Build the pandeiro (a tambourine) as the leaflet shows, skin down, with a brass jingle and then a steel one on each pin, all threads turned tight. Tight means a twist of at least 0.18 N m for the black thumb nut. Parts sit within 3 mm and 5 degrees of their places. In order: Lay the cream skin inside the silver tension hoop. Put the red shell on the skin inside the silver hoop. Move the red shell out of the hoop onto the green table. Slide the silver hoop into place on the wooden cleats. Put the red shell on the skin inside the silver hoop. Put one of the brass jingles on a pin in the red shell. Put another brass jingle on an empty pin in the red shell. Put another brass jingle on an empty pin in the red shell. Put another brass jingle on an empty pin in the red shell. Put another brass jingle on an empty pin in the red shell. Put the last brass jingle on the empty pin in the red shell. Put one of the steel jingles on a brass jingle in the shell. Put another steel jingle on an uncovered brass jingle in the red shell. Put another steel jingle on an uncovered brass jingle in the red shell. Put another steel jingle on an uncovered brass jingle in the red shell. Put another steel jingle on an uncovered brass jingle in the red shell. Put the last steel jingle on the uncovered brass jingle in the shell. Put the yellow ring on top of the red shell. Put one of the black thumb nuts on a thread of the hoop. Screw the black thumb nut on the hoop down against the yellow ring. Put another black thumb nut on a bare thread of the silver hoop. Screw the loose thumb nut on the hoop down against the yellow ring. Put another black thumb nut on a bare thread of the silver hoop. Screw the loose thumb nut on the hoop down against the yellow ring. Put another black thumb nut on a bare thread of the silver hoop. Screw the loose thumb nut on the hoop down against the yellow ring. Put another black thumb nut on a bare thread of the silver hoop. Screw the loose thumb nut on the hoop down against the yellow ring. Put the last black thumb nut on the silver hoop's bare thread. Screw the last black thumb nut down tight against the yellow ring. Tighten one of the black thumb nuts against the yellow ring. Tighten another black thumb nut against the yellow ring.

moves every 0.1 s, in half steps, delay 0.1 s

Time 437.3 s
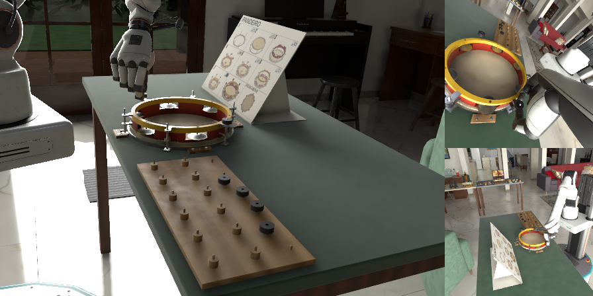C522 R449592560501600499481499402006t517546654i526584656m509562592r486558582l469558574e416467518

R500498500502568501500t511517492m500502498r500502498l500501498
R507498498502542501500
R508498496
Rt511516493i502487493m500500499r499502499
hold
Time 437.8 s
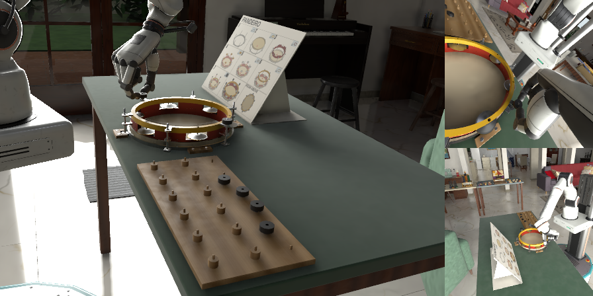C522 R447592560500600499445499417005t517547653i526583656m509564590r486560580l469559572e421468517

R501498498500500500500
hold
Rt512516493
hold
R501498498500500500500
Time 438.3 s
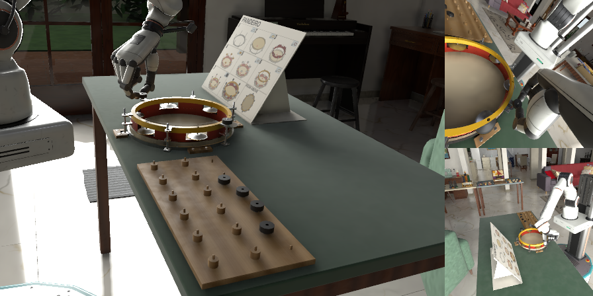C522 R447592561500600499445499417005t519547654i526583655m509564589r485561579l469559572e420468517

hold
R501498496
hold
hold
hold
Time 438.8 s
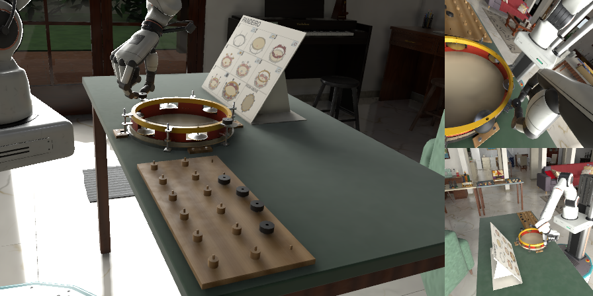C522 R446592561500600498445499417004t523548654i526583655m509564589r485561579l469559572e420468518

hold
Rr500501500
Rt505511495i501491496r501500500l499500500
R513496492502500501500t502504499i501497499
R518496489504500501500t500499500i500501500
Rt501499500
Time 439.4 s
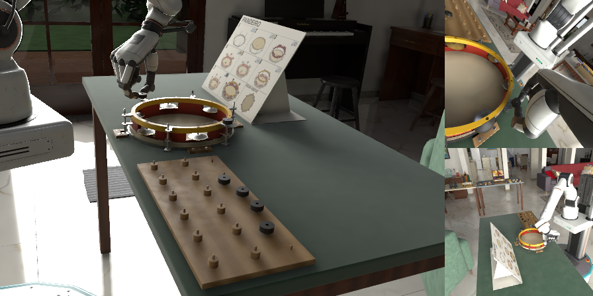C522 R447592561500600499444499417006t521547654i525585656m509564589r486561579l467559572e421468517

R513498492t502498499i500500499
Ri500500499
Rt502496500i500504499m500499503r500499502l501499502
Rt501492501i499508500m500499508r499498506l502498505
Rt501491501i499509500m500497511r499498505l502497508
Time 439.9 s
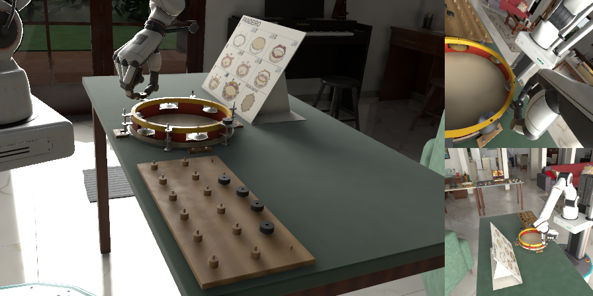C522 R449592560500600500444500417014t524541654i525591656m509563592r486560582l468558574e421468517

Rt500496501i499505501m500498510r500498509l501499504
Rt501500500i500501500m500500508l501497505
Rt500502500m500501505r500499507l501498504
Ri500499500m500501503r500500503
Rr500500503l501500502
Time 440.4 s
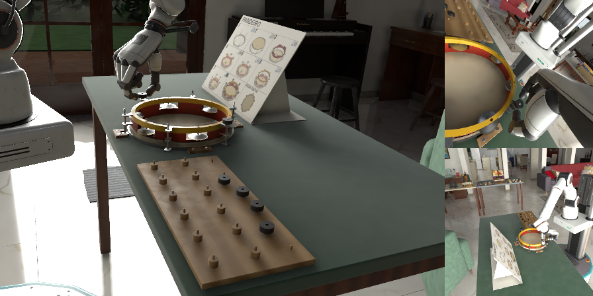C522 R448592560500600500444500417019t524538655i524595656m509562604r486557592l470554583e421468517

R499494497m500500501l501501502
R502480494l500501502
R505464489
R515454471500502500500
R526456449500506500500
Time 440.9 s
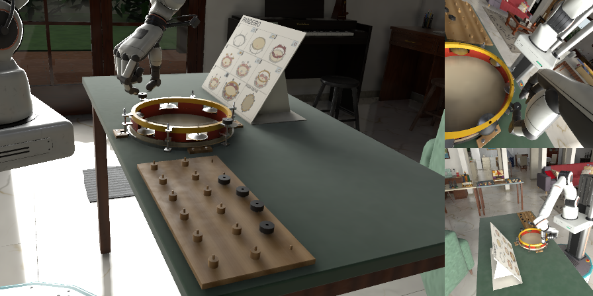C522 R450585557500600500444500417019t524538655i524595656m509562605r486557594l469555585e420464513

R543468423500508500500
R552484405498510499500
R557494396498512499500
R559498397498512499500
R560498395498514499500
